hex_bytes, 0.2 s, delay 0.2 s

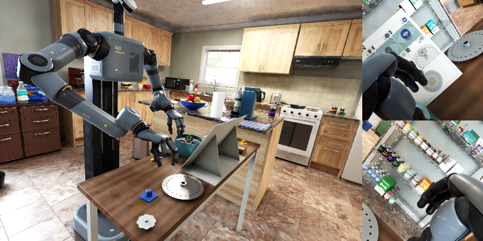R -24 302 589, 35 91 -24, 82 -42 -39, 49, tips 17 14 124, 26 79 125, 6 79 125, -13 40 67. L -3 311 971, 17 96 -20, -65 27 71, 58, tips 17 -10 123, 27 -84 125, 6 -84 125, -13 -40 67. Camera 451, 2 24 97, 100 -9 0

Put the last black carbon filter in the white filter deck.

8008008008008008007D18008008008008008008008008008008008008998799726DF828911668800800800800800800800800800800800800
